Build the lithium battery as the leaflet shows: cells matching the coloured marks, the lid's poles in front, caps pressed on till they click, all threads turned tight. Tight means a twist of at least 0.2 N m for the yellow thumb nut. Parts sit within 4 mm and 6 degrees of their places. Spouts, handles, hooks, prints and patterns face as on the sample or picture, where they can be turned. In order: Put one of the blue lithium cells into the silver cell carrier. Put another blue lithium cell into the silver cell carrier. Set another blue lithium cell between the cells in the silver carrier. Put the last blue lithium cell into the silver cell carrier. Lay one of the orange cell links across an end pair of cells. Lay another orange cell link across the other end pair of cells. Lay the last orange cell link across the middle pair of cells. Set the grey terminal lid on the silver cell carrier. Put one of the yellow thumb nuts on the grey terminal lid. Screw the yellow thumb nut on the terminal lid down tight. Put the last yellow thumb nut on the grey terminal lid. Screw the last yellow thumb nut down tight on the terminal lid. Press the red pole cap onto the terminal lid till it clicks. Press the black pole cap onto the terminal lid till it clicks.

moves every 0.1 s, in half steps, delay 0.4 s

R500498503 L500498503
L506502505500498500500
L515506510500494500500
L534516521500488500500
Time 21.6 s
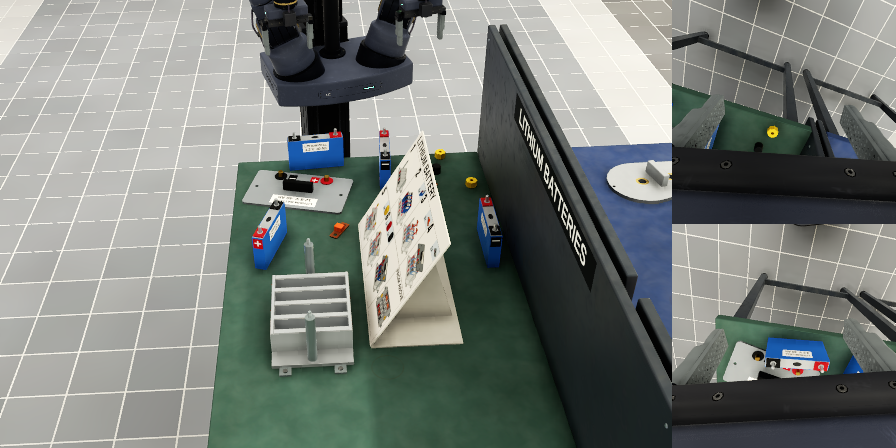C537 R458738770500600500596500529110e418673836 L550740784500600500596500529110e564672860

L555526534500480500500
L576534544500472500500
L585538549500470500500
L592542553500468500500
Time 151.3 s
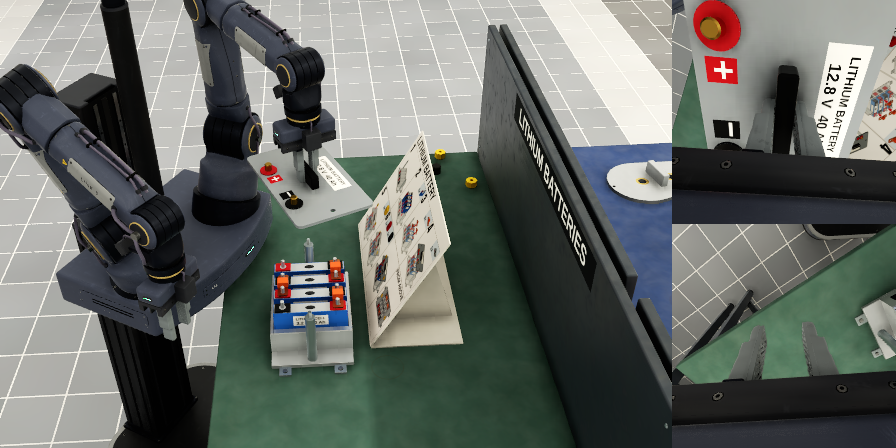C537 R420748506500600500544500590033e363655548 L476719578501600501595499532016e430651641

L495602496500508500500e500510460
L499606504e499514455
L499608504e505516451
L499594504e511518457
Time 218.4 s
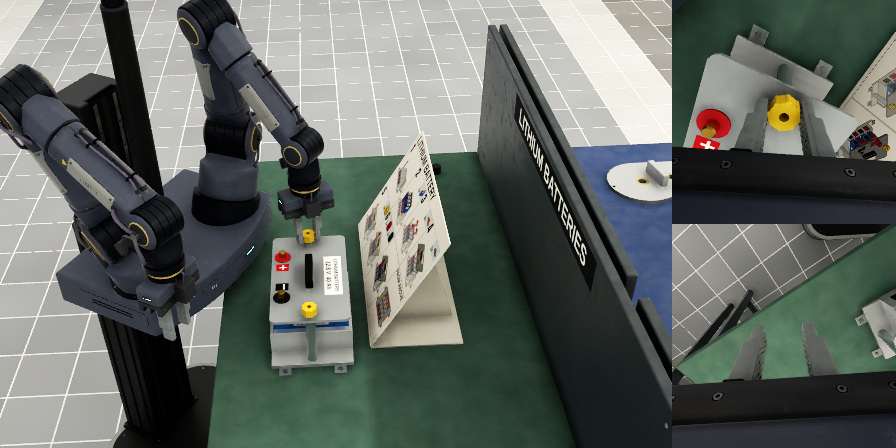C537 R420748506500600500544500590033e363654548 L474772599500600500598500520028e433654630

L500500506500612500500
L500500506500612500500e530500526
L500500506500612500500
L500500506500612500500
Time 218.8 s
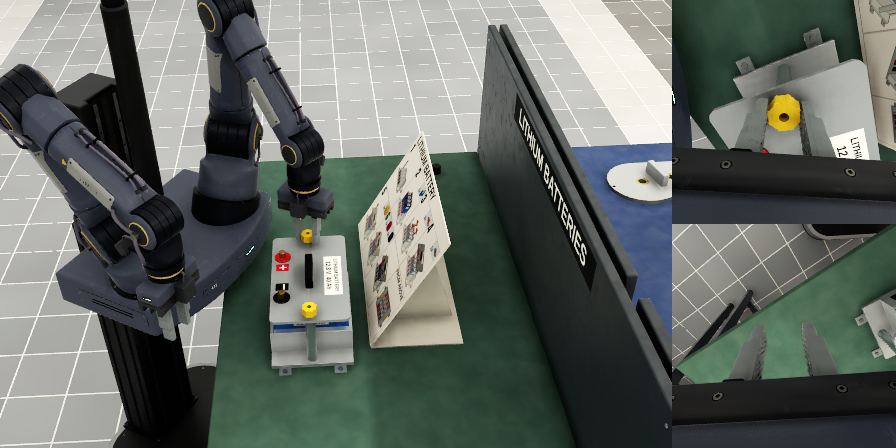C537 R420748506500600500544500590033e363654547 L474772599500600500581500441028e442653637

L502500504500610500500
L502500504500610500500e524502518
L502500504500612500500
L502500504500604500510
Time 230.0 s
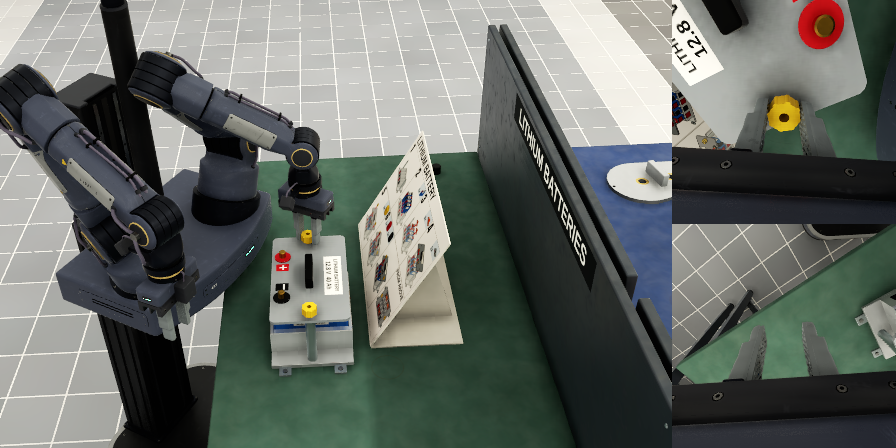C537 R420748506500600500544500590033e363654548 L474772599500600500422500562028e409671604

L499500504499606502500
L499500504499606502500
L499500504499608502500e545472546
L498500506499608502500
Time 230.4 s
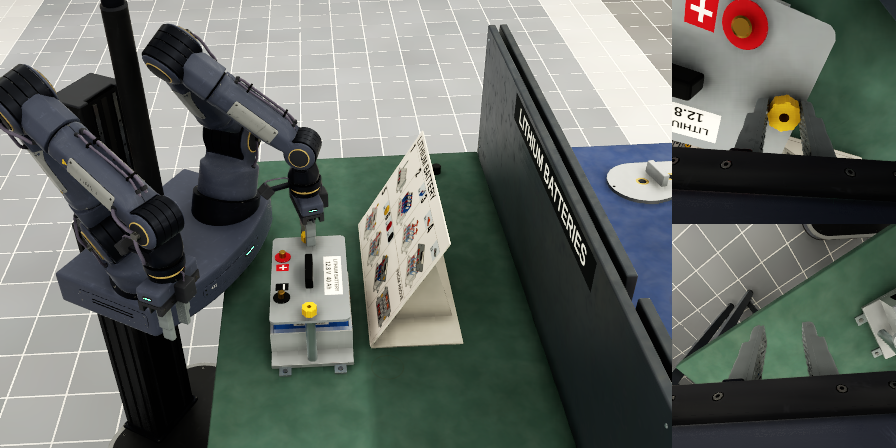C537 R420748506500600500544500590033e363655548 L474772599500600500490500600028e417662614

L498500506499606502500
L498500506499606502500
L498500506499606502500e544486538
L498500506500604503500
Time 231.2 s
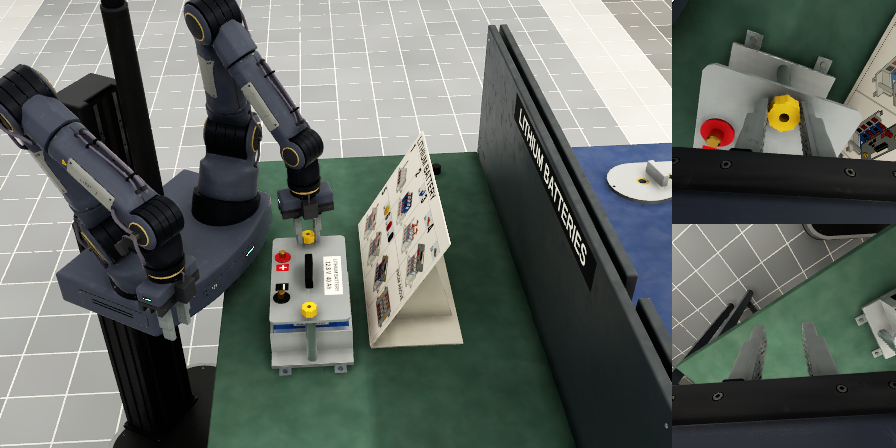C537 R420748506500600500544500590033e363654548 L474772599501600500600499508028e435653631

L500500506502608501500
L500500506502606501500e530500520
L500498506502604501500
L500498506502604501500
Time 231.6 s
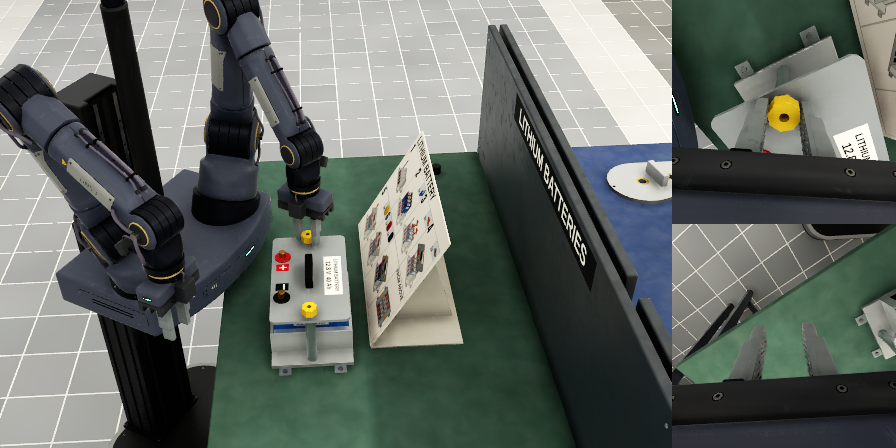C537 R420748506500600500544500590033e363655548 L474772599501600500576499435028e443653638

L500498506502606501500
L500498506503606500500e522504514
L500500503500500500500
hold
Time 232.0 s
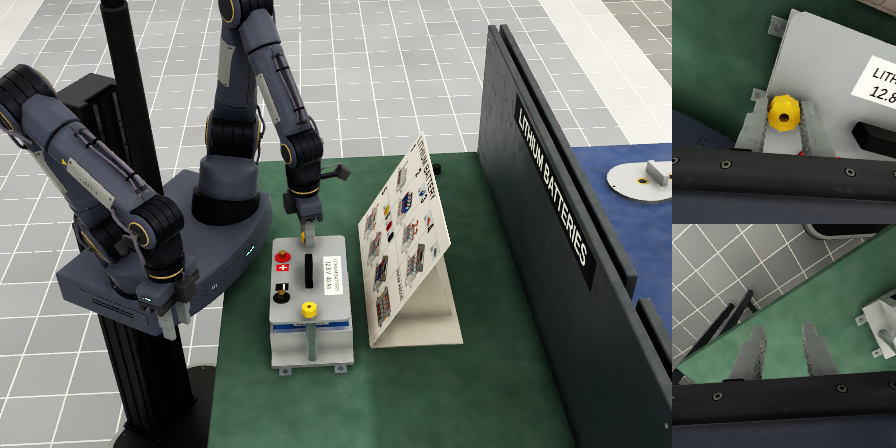C537 R420748506500600500544500590033e363655548 L474772599500600499507499400028e450653643

hold
hold
hold
L500500503500498500500
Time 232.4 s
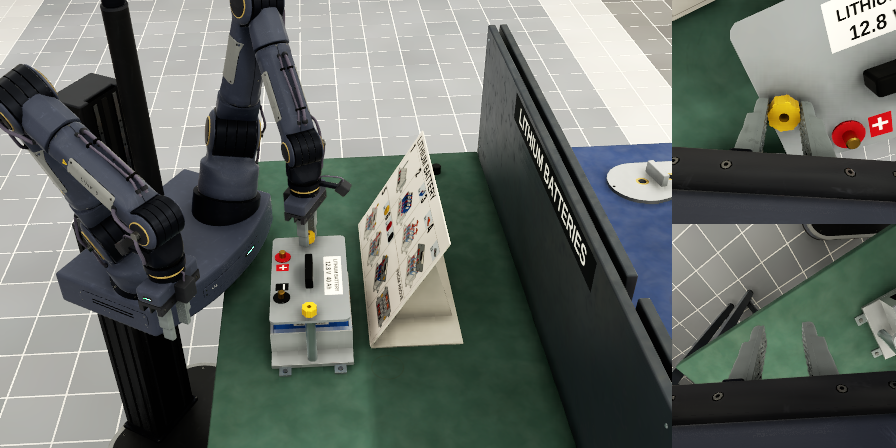C537 R420748506500600500544500590033e363655548 L474772599500600499476499403028e452653644

L500500503500510500500
L500500503500520500500
L500500503500518500500
hold
hold
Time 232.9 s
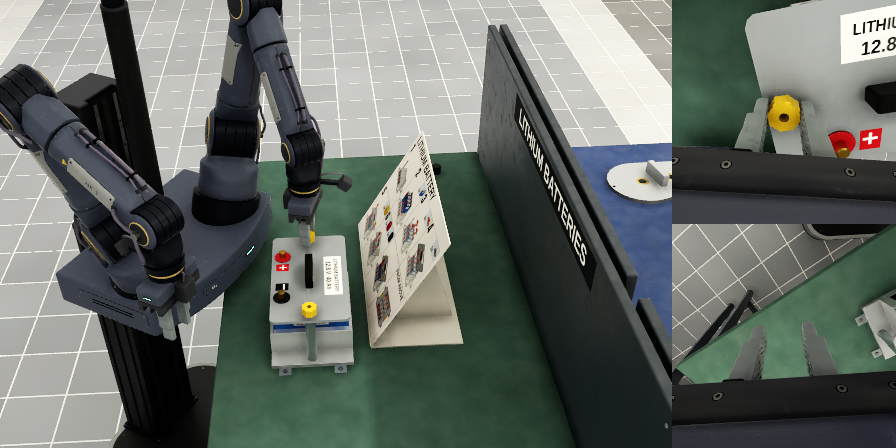C537 R420748506500600500544500590033e363655548 L474772599500600499477499403028e452653645

L500500503500500500500
hold
hold
hold
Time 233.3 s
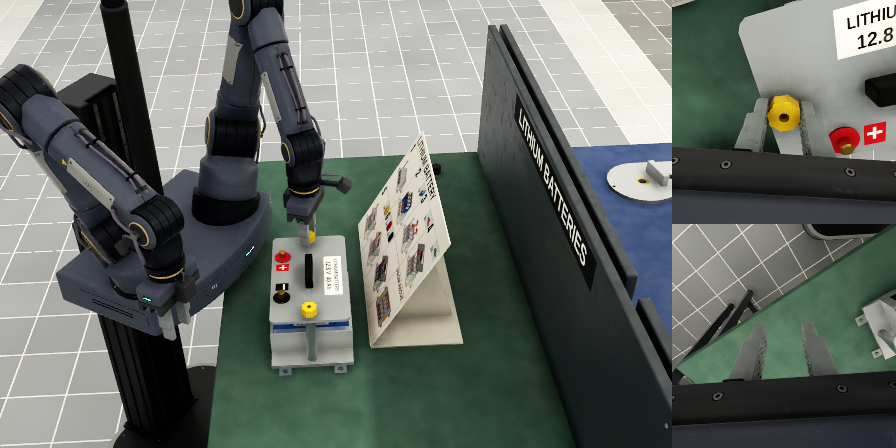C537 R420748506500600500544500590033e363655548 L474772599500600499470499405028e452654645

L500500503500500500511
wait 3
L499498502
L497488500
L497476503498502499500
L499458507
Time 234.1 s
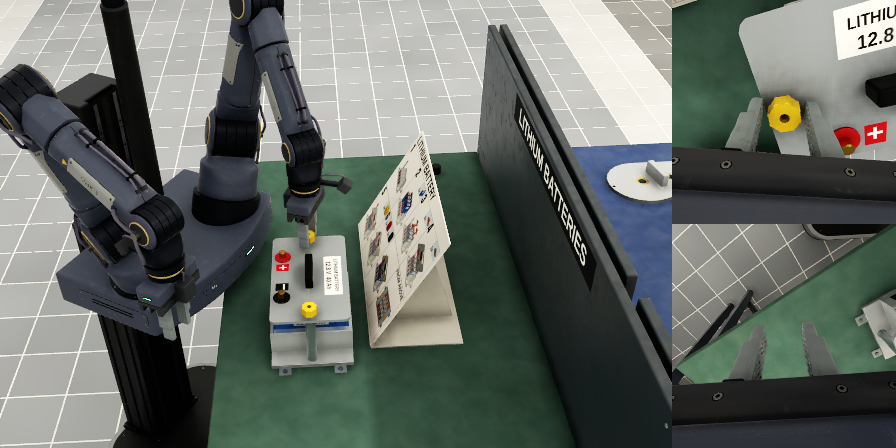C537 R420748506500600500544500590033e363655548 L474772599500600499470499405039e452654645

L501442514500496500506
L503450534500482500500
L506472558500470500500
L512494581500458500500
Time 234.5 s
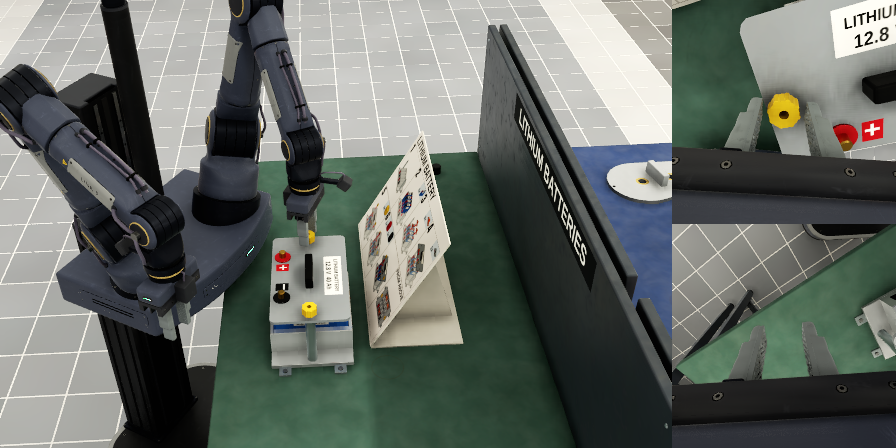C537 R420748506500600500544500590033e363655548 L474769599500600499469499405039e451653650

L515510597502450501500
L517518607502446501500
L519518606500444500500
L528518603501442498500
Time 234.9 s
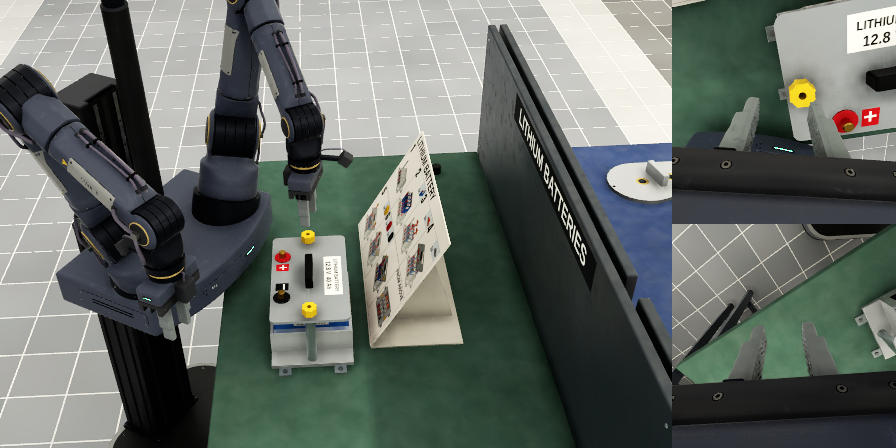C537 R420748506500600500544500590033e363655548 L475760608500600499484499401045e448653666

L535518601503442500500
L544520599503440500500
L552520592501440498500
L562520590501438498500
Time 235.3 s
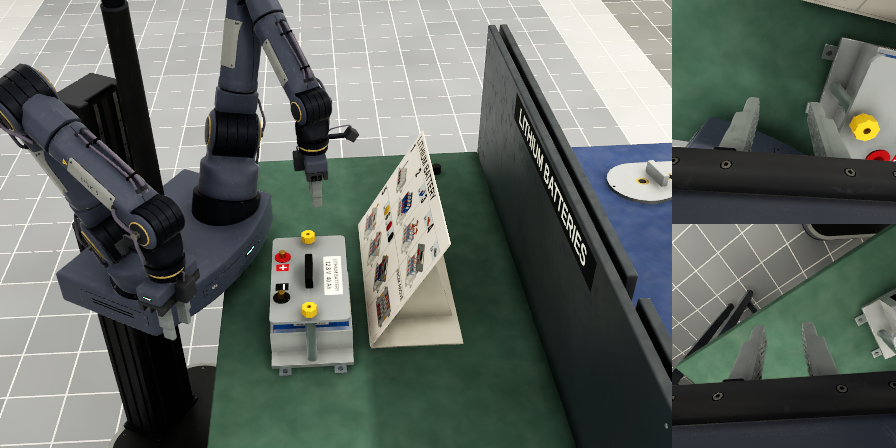C537 R420748506500600500544500590033e363655548 L479764630500600498525498403045e444656682

L568520587503440500500
L576518581503440500500
L581518575501442498500e570494415
L585520570501444498500
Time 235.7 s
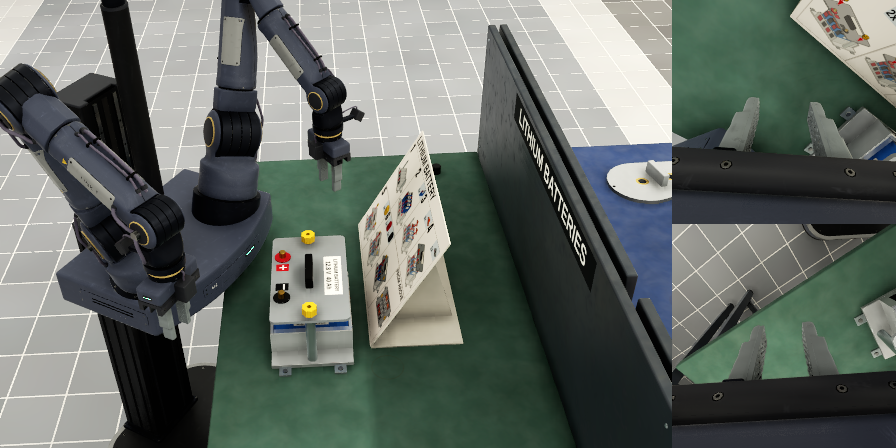C537 R420748506500600500544500590033e363655548 L489768651500600499564499423045e443656683

L586524566501446498500
L575540557500450500500
L565560548500458500500
L544568532501472498500
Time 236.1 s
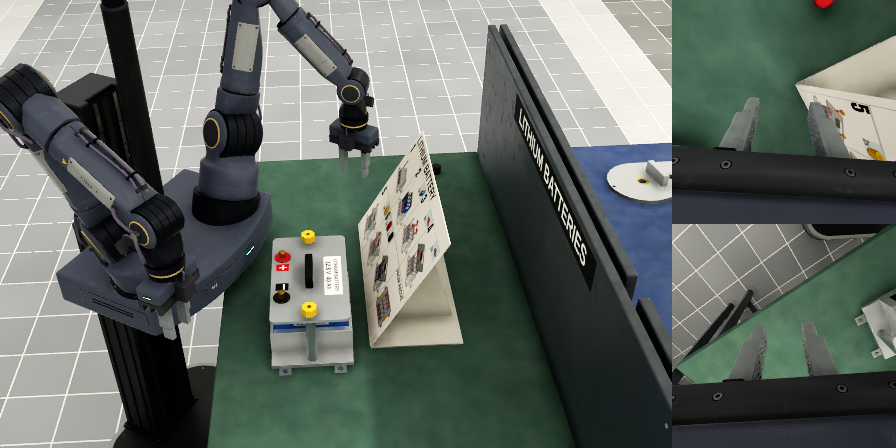C537 R420748506500600500544500590033e363654548 L505772667500600500591500458045e457655667

L523564517501486498500
L508548507500494497500
L500530503
L497512500
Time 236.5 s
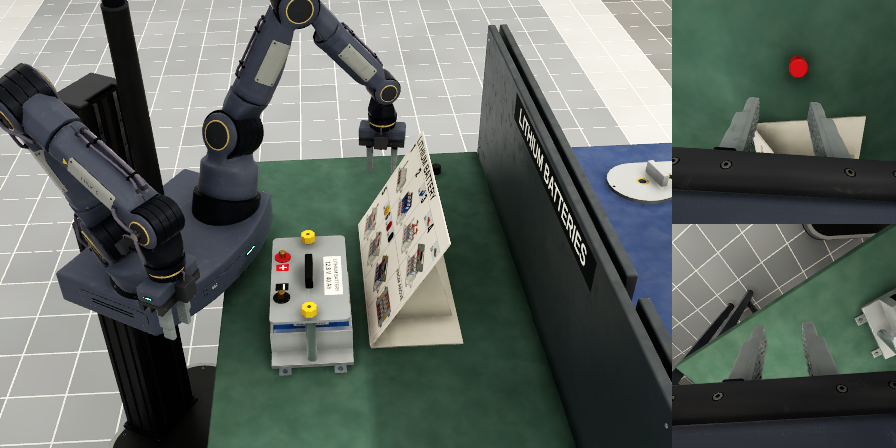C537 R420748506500600500544500590033e363654548 L521783679499600500600501492045e478664660

hold
hold
hold
hold
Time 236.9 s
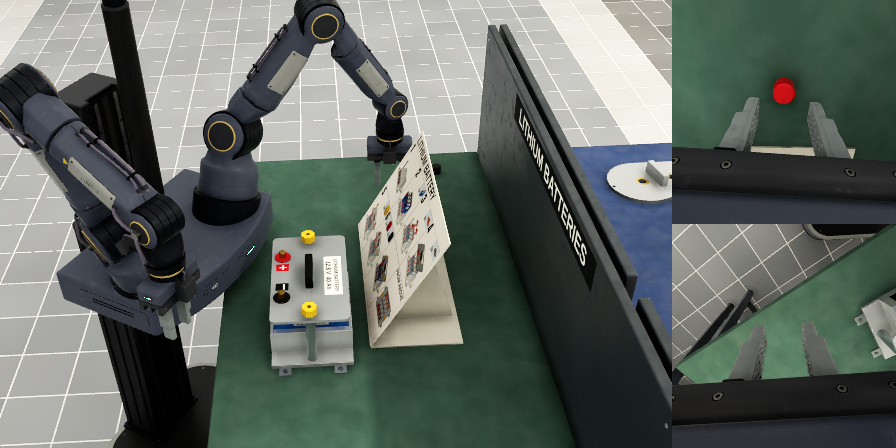C537 R420748506500600500544500590033e363654548 L523792681500600500600500496045e484669660

hold
L497498497
hold
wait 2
L499508502
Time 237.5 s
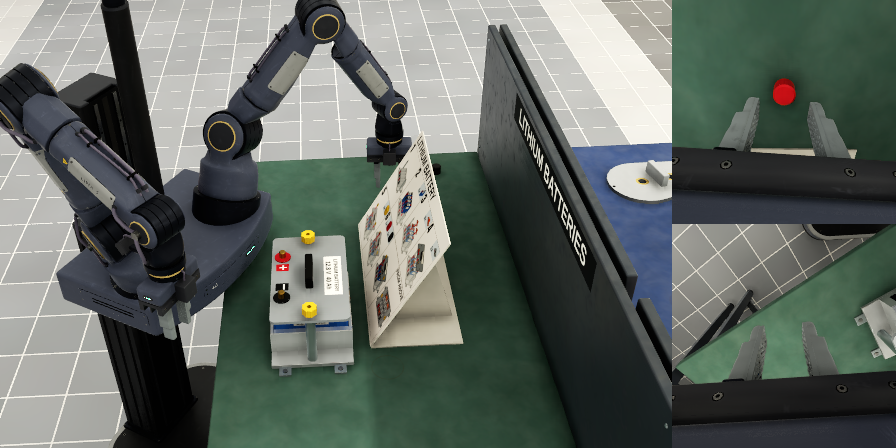C537 R420748506500600500544500590033e363654548 L523792680500600500600500496045e484669660

L499518502
L499528502
L499534502e527524497
L499536502
